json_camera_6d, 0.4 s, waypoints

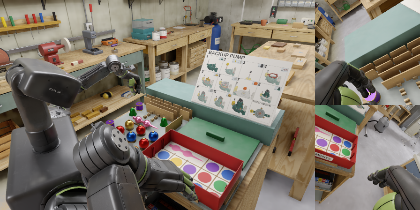R 8 207 464, 3 88 48, 87 -26 41, 96, tips 15 -12 123, 21 106 124, 4 106 125, -13 107 122, -28 104 102. L -120 -71 1180, 13 89 43, -55 42 -72, 12, tips 15 -33 125, 24 -60 125, 6 -60 125, -10 -41 66, -21 -39 60. Base. Camera 1531, -3 -87 -48
{"right": {"position": [0.008, 0.207, 0.464], "rotation": [-0.487, -0.409, 0.772, 0.873, -0.258, 0.414], "gripper": 0.096, "thumb": [0.015, -0.012, 0.123], "index": [0.021, 0.106, 0.124], "middle": [0.004, 0.106, 0.125], "ring": [-0.013, 0.107, 0.122], "little": [-0.028, 0.104, 0.102]}, "left": {"position": [-0.120, -0.071, 1.180], "rotation": [0.825, 0.146, -0.546, -0.551, 0.423, -0.719], "gripper": 0.012, "thumb": [0.015, -0.033, 0.125], "index": [0.024, -0.060, 0.125], "middle": [0.006, -0.060, 0.125], "ring": [-0.010, -0.041, 0.066], "little": [-0.021, -0.039, 0.060]}, "base": [0.000, 0.000, 0.000]}

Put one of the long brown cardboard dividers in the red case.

{"right": {"position": [0.008, 0.208, 0.463], "rotation": [-0.487, -0.411, 0.771, 0.873, -0.258, 0.414], "gripper": 0.096, "thumb": [0.015, -0.012, 0.123], "index": [0.021, 0.106, 0.124], "middle": [0.004, 0.106, 0.125], "ring": [-0.013, 0.107, 0.122], "little": [-0.028, 0.104, 0.102]}, "left": {"position": [-0.020, -0.075, 1.117], "rotation": [0.762, 0.300, -0.575, -0.631, 0.547, -0.551], "gripper": 0.012, "thumb": [0.015, -0.033, 0.125], "index": [0.024, -0.060, 0.126], "middle": [0.007, -0.061, 0.126], "ring": [-0.010, -0.041, 0.066], "little": [-0.022, -0.039, 0.060]}, "base": [0.000, 0.000, 0.000]}
